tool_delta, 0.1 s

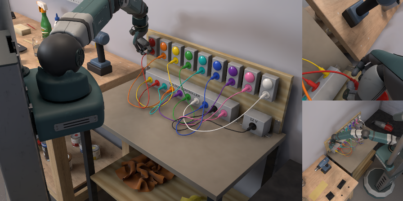R -19 640 1515, 51 85 -14, -53 44 72, 6, tips 17 32 107, 18 62 108, 6 44 71. Base. Camera 1656, 0 51 86, 100 1 0

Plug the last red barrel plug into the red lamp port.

R500500500500500500501t500499499i500501500m500500503 B500500500
